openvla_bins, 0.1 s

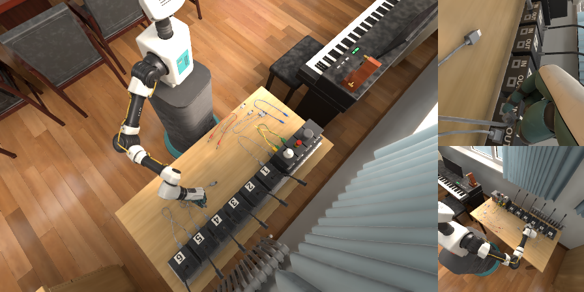R -87 292 1070, 30 77 56, 87 -46 17, 0, tips -4 40 120, 19 52 123, 7 45 62, -10 43 56, -22 42 51. Base. Camera 1199, 0 -35 -94

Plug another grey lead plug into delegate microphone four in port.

135 132 135 130 123 117 0 128 128 128 128 128 128 128 128 128 128 128 128 128 128 128 128 128 128
